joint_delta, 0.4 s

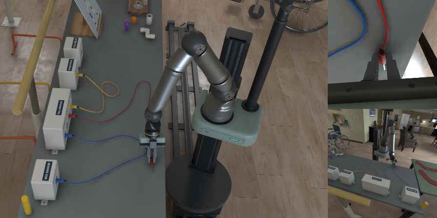R joints 49 28 6 132 65 22 -128, 395 -222 19, 39 16 -91, -38 93 0, 13. Torso joints 500. Base. Camera 1485 14 1523, -68 -13 -72, -29 95 10

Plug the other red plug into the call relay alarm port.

R481454480515485502570487 B500500500
